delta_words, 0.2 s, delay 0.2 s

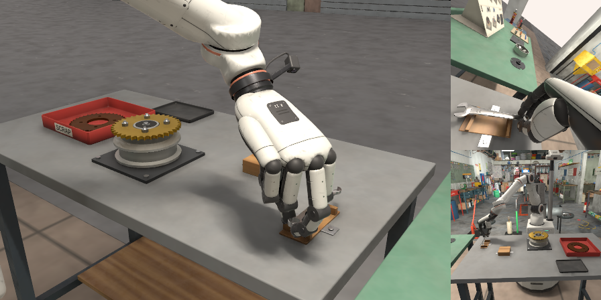R 103 356 576, 2 100 -3, 55 -3 -83, 9, tips 21 50 176, 33 78 178, 8 83 178, -15 61 80, -31 60 72. Base. Camera 409, -1 39 92, 100 1 0

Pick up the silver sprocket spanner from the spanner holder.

R up 25 near 1 tipaway 0 close 9t504527490i497486494m500485493r500500500l501500500 B500500500
